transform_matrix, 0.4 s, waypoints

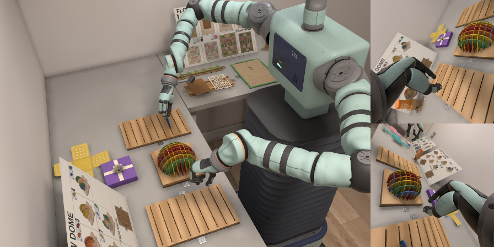R 482 -157 126, 12 26 -96, 66 70 28, 6, tips 13 26 104, 13 52 105, 5 37 62. L 487 227 170, 0 0 -100, -88 48 0, 8, tips 13 -24 104, 13 -53 105, 5 -37 63. Base. Camera 720 826 972, -23 -71 -66, -94 33 -4
right matrix: -0.737 0.664 0.123 0.482 0.670 0.695 0.262 -0.157 0.088 0.275 -0.957 0.126; gripper: 0.006; thumb: 0.013 0.026 0.104; index: 0.013 0.052 0.105; middle: 0.005 0.037 0.062
left matrix: -0.475 -0.880 -0.004 0.487 -0.880 0.475 0.003 0.227 0.000 0.005 -1.000 0.170; gripper: 0.008; thumb: 0.013 -0.024 0.104; index: 0.013 -0.053 0.105; middle: 0.005 -0.037 0.063
base: 0.000 0.000 0.000

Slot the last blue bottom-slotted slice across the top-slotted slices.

right matrix: -0.374 0.915 0.149 0.468 0.925 0.357 0.131 -0.195 0.067 0.187 -0.980 0.126
left matrix: -0.472 -0.881 -0.006 0.486 -0.881 0.472 0.003 0.227 0.000 0.007 -1.000 0.170; middle: 0.005 -0.037 0.062
